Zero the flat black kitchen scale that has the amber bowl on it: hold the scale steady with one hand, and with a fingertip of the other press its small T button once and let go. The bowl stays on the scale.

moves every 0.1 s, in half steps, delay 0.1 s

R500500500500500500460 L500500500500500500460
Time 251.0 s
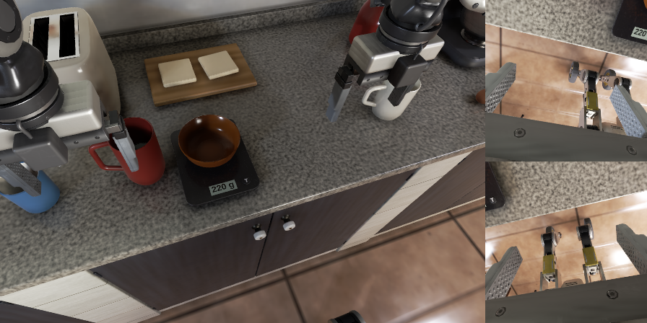C556 R551589338500600500595500532108e620546324 L449585301500600500595500533109e453537229

R487508499499500502460 L508510506500506500460
R468522497498500506460 L522526514500514500460
R445540496496500509460 L535548524500522500500
R426554494496500514460 L547564531500530500500
R416562492495500515470 L553574534500536500500
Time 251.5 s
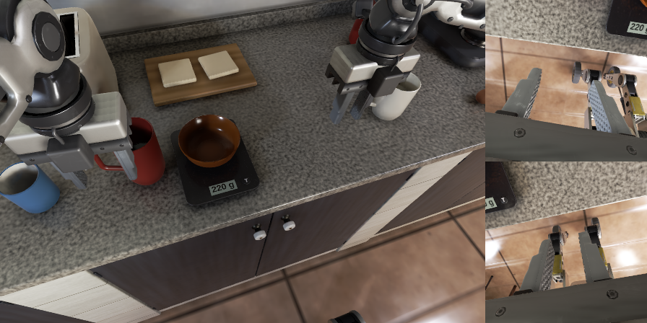C556 R540597337494600498594507532019e614551326 L456594305500600500598500517056e453538233

R416566492495500515500 L555576535500538500500
R418566493495500515500 L553578534500536500500
R420568494495500517500e454538506 L550578530501536498500
R423570491495500517500 L546582529501536498500
R426574490495500517500 L541586526500536500500
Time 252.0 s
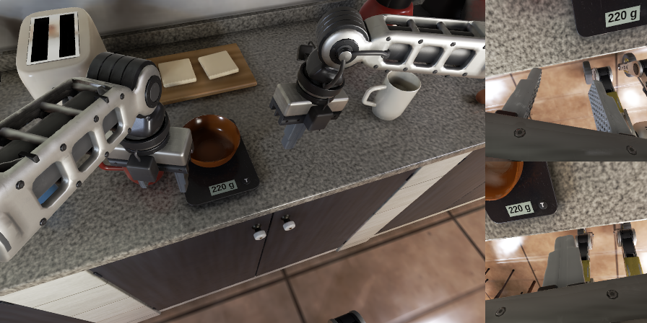C556 R516617335478597492592524532000e601561329 L471618315500600499598500480056e454542246

R434572491495500515500 L536582522502534501500
R447568492496500514500 L526574516503530499500
R459556493497500512500 L516562509501526498500
R472544494499500508500 L508550506500520500500
R486528496499500506500 L503530503500510500500
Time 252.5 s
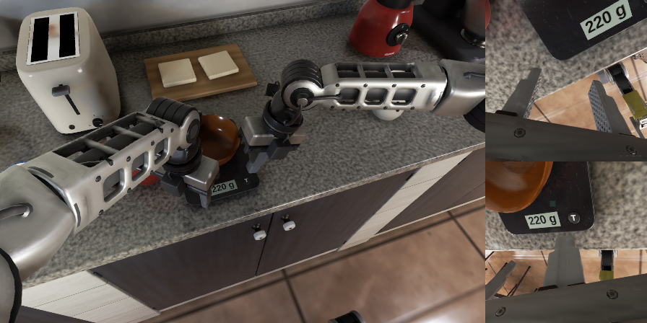C556 R504632333468594489589534531000e593573329 L477635318500600500590500457056e455549256

R494512498 L500512500500504500500
hold
hold
L497500501
R498502504 L490506509
R495504507 L485516515
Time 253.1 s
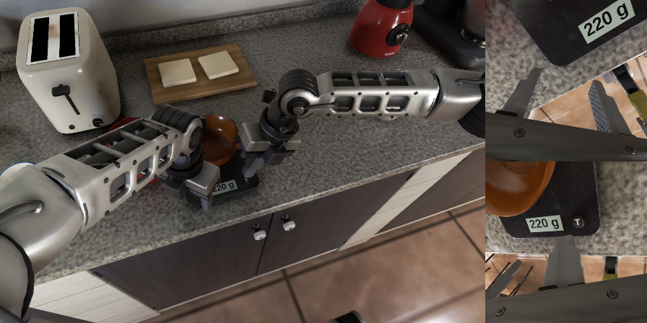C556 R504633333467594489589535531000e593575329 L476636318500600500590500456056e455550257

R493512506 L487534514
R493518506 L495546507
R496522505 L497544501
R497522501 L500536500
R497520501499502497500 L505522504
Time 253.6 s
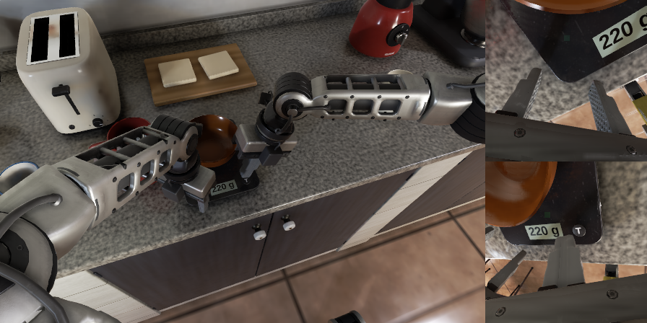C556 R502637334467594489589535531000e591577328 L474645321500600500590500456056e455555262

R499518502 L507508509
R500512500500500500500 L506502511
R500508500 L503500508
R500504500
hold
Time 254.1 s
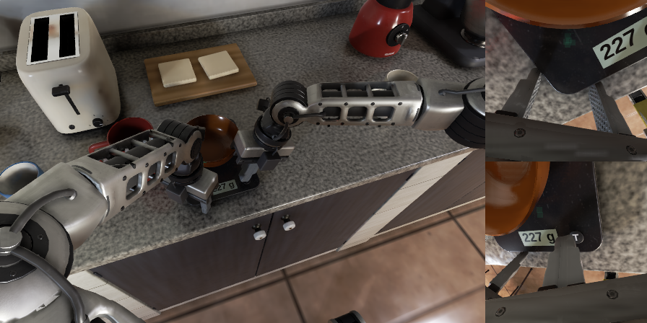C556 R502641334468594489589534530000e590579328 L475648322500600499590500456056e456556264

hold
R500508500
R500516500
R500518500
R499516502
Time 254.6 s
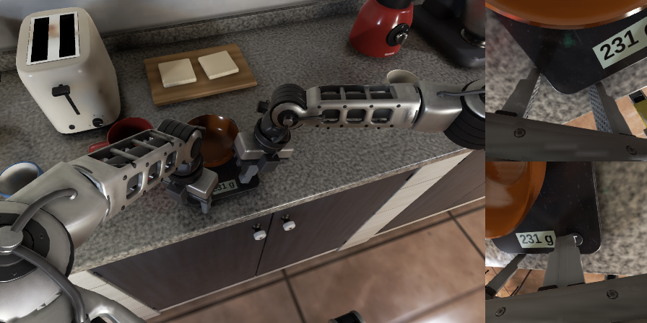C556 R502643334468594489589534530000e590580328 L475648322500600499590500456056e456556264

R499514502
hold
R499502502
R499492502
R499482502
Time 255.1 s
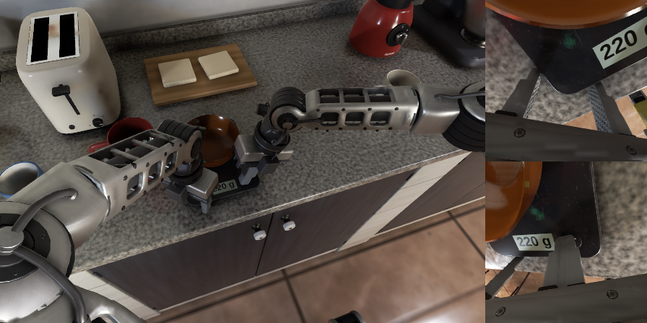C556 R502643334468594489589534530000e590580328 L475648322500600499590500456056e456556264

R500476500
R500476500
R499478502
R499482502
R500488500
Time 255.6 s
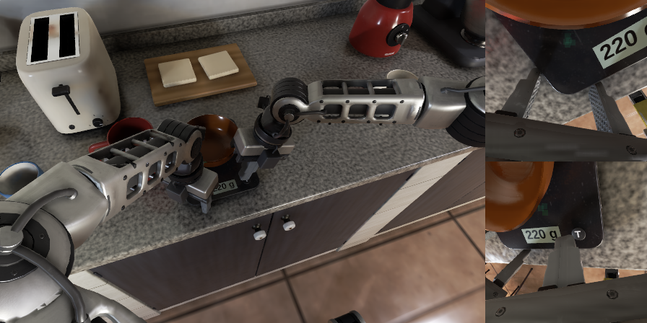C556 R502638334468594489589534530000e590577328 L475648322500600499590500456056e456556264

R500494500
hold
hold
hold
R500496500 L498498499503498499529
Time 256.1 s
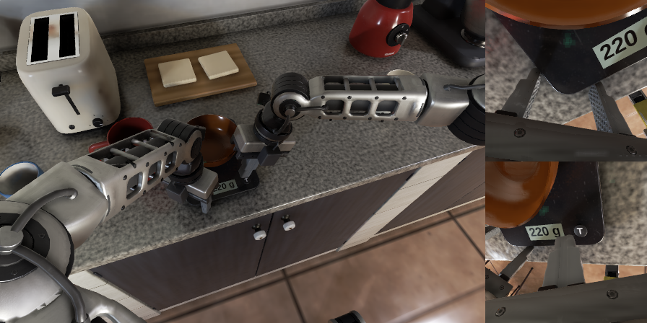C556 R502636334468594489589534530000e590577328 L475648322500600499590500456057e456556264

R502488501 L497494497
R503470499 L496474494
R503454497500500500540 L499448493500500500525
R508438491500500500540 L502420486
R517428486500500500540e520452500 L501406477
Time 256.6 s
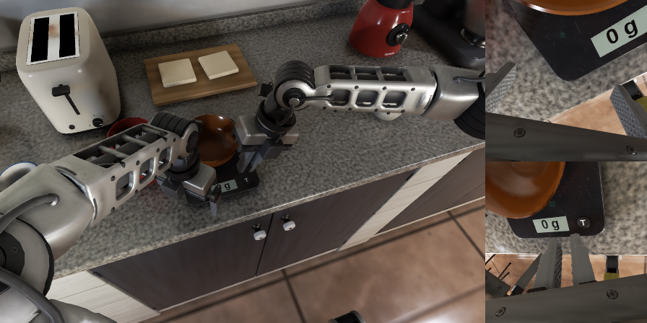C556 R503627334468594489589534530040e592572328 L475637320500600500590500457110e455551258

R524430480500500500540 L500408470
R529442478500500500540 L500422465
R527460479500500500530 L501442468
R521474483 L500460474
R511488490 L500480485
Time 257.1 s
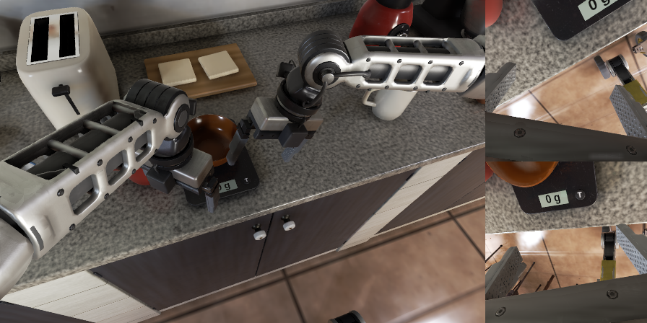C556 R510613328467594489589534530110e599563329 L475618312500600501590500457110e453543246

R503496497498500499500
hold
hold
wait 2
R500502500
hold
